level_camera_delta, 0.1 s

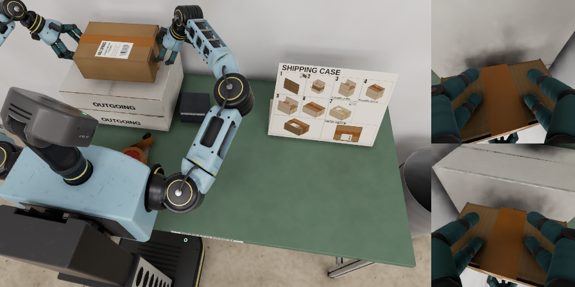R -203 747 824, -50 83 27, -9 26 -96, 57, tips 19 -37 131, 19 37 131, -19 38 131, -19 -36 131. L -523 748 856, 54 83 16, 9 -25 96, 58, tips 19 37 131, 19 -37 131, -19 -38 131, -19 37 131. Base. Camera 1062, -2 86 51, 100 2 0

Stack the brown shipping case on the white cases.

R491498500500501501501t500500500i500500500m500495500r500499501 L509498499501501499501t500501500i500500500m500505500r500496500 B507513498
